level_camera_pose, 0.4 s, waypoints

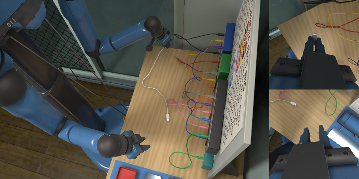R -109 912 238, 42 88 23, 49 0 -87, 28. L 17 975 789, 26 94 21, 63 0 -78, 12. Base. Camera 1156, -14 87 47, 99 16 0
R473728309542588523549500413028 L504744447526594521563500422012 B500500500

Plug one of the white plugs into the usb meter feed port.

L513728423534594500502499400000
